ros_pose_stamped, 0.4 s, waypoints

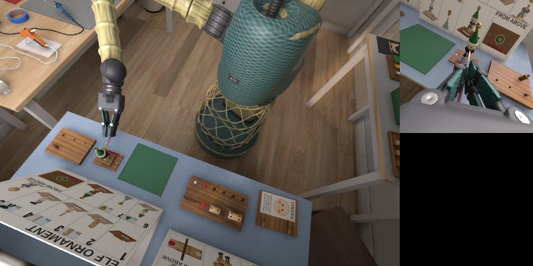R 771 -174 69, 68 51 -53, 60 -80 0, 5. Base. Camera 825 258 734, -39 -24 -89, -66 75 8
pose: {position: {x: 0.7710, y: -0.1742, z: 0.0687}, orientation: {x: -0.830, y: -0.278, z: -0.459, w: 0.152}}
gripper: {position: 0.0049}
base: {forward: 0.0000, left: 0.0000, turn_left: 0.000}

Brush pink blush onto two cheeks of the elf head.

pose: {position: {x: 0.7739, y: -0.1753, z: 0.0686}, orientation: {x: -0.830, y: -0.278, z: -0.459, w: 0.152}}
gripper: {position: 0.0000}
